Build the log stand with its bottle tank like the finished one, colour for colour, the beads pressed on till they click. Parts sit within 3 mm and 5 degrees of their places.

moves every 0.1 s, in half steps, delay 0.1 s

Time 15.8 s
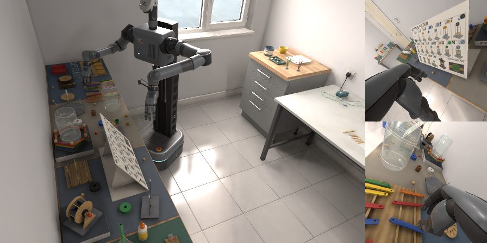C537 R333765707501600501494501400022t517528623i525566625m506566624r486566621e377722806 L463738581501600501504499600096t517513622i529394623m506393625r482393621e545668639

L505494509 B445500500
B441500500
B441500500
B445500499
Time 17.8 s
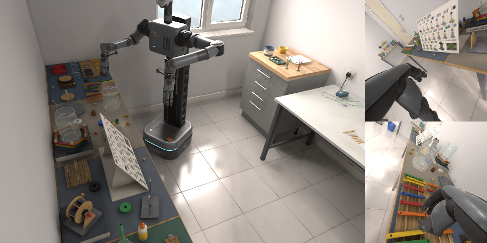C537 R356762745501600500494500400022t517528623i525566625m506566624r486566621e401721845 L486737620500600500504500600096t517513622i529394623m506393625r482393621e569668677

hold
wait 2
Rt500499500i500502500m500501500
Rt500490502i501512503m500507502r500495497
Rt500476502i502526502m500520503r501482485
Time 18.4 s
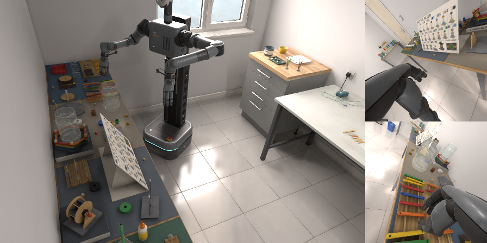C537 R356762745501600500494500400024t517527624i525567625m506566625r486566621e401721845 L486737619500600500504500600096t517513622i529394623m506393625r482393621e569668677

Rt500467499i503530499m500531501r502474466
Rt500470496i503526496m500531498r501480457
Rm500522497r500493468
Ri501507498r500501481
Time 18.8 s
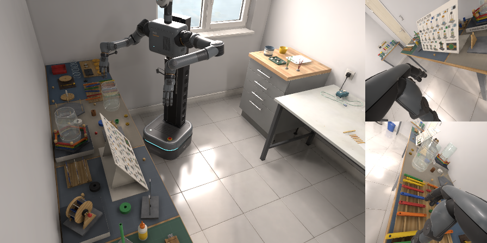C537 R356762745501600500494500400093t517492623i529602624m506600626r487539580e401721845 L486737619500600500504500600096t517513622i529394623m506393625r482393621e569668677

Rr500501492
Rt500499500m500501500r500501496
R503500497500498500500t500511502i499491501m500495500
R505500491497494500500t500517502i499485501m500489500r500500499
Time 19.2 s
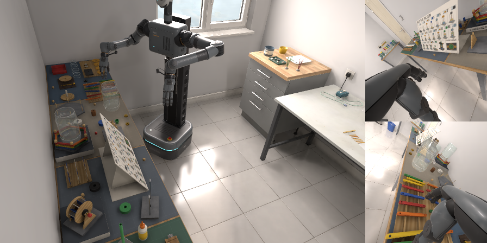C537 R356762745501600500494500400096t517487622i529605623m506607625r487540567e401721845 L486737619500600500504500600096t517513622i529394623m506393625r482393621e569668677

R507500480496488499500t500516501i499485501m500488500
R512500463493478499500t500512500i499487500m500488500
R517500452491472498500t500512500i499487500m500488500
R519500449491468498500t500514500i499488500m500488500
